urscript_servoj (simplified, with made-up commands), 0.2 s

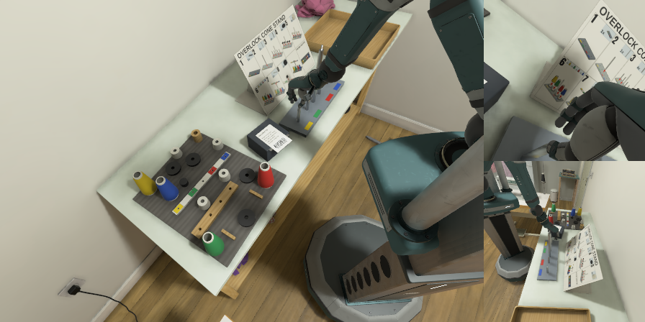R joints -33 41 119 -16 0, 485 299 912, 1 0 -100, 83 55 1, 21, tips 15 29 123, 21 65 125, 4 65 125. Torso joints 720. Base. Camera -230 465 1636, 55 7 -83, -5 -99 -11
servoj([-0.5843, 0.7099, 2.0716, -0.2859, -0.0032])
rq_move(199)
set_thumb([0.015, 0.029, 0.123])
set_index([0.021, 0.065, 0.125])
set_middle([0.004, 0.065, 0.125])
set_torso([0.720])
set_base([0.000, 0.000, 0.0000])

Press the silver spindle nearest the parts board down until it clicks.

servoj([-0.5825, 0.7883, 2.0487, -0.3451, -0.0055])
rq_move(198)
set_thumb([0.015, 0.029, 0.125])
set_middle([0.004, 0.066, 0.125])
set_torso([0.717])
set_base([0.000, 0.000, -0.0004])
